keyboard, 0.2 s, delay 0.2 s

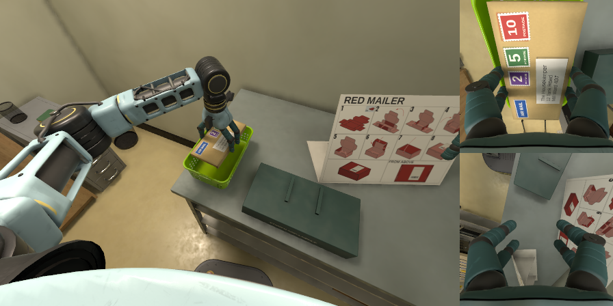R 410 266 148, 0 100 0, 3 0 100, 60, tips 19 -38 131, 19 38 131, -19 38 131, -19 -38 131. L -34 461 388, 3 100 1, 87 -2 -49, 95, tips 19 56 132, 19 -56 132, -19 -56 132, -19 56 132. Base. Head 10 54. Camera 1395, 0 81 58, 100 0 0

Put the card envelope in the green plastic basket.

L> x15
